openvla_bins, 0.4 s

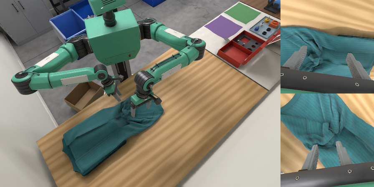R -130 20 1034, 40 65 65, 0 71 -70, 40. L 2 90 886, -8 71 70, -79 39 -48, 90. Base. Camera 1900, -7 -51 -86

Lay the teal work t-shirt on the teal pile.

128 136 140 128 91 103 92 128 128 128 128 128 128 208 128 128 128
